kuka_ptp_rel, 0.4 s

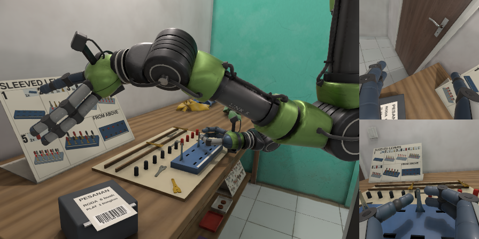R joints -31 -27 92 -31 28 118, 429 -46 76, 99 10 0, 10 -99 1, 19, tips 0 -19 129, 12 17 131, -12 18 131. L joints 36 -12 128 45 -48 85, 509 474 260, 65 57 -50, 75 -58 32, 126, tips 0 75 145, 12 -74 147, -12 -74 147. Torso joints 647. Base. Camera 109 739 364, 44 -86 -27, -88 -47 4

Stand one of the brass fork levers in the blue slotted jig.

R: PTP_REL {A1 -0.89, A2 -3.00, A3 9.35, A4 3.16, A5 -9.73, A6 0.53}
R: GRIP(19.0)
L: PTP_REL {A1 0.00, A2 0.04, A3 -0.05, A4 -0.01, A5 0.00, A6 0.01}
